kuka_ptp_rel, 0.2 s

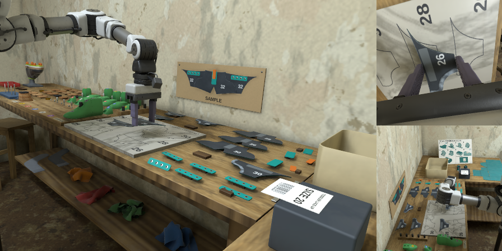R joints -1 103 102 114 84 74 -12, 507 -363 69, 1 0 -100, -99 15 -1, 60. Torso joints 635. Base. Camera -160 -944 280, 83 51 -24, 53 -84 6

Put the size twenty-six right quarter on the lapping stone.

PTP_REL {A1 1.33, A2 -0.01, A3 0.63, A4 5.67, A5 1.92, A6 -1.33, A7 -6.79}
GRIP(50.6)
